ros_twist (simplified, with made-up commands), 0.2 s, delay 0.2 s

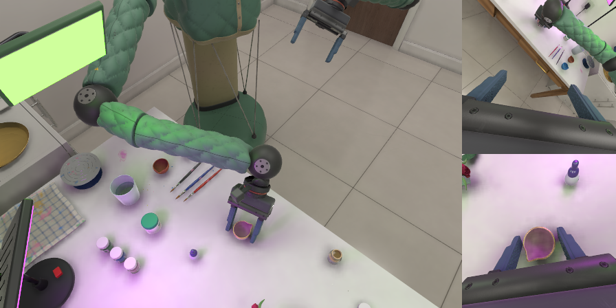R 946 -246 21, 43 -48 -76, -75 -67 0, 63. L 588 122 264, 43 -66 -62, -54 -74 40, 110. Camera 1234 -346 796, -57 17 -81, 35 94 -4

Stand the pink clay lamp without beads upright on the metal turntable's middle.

right_twist: {linear: {x: 0.000, y: 0.006, z: 0.003}, angular: {x: 0.00, y: 0.00, z: 0.00}}
right_gripper: {position: 0.063}
left_twist: {linear: {x: 0.000, y: 0.000, z: 0.000}, angular: {x: 0.00, y: 0.00, z: 0.00}}
left_gripper: {position: 0.110}
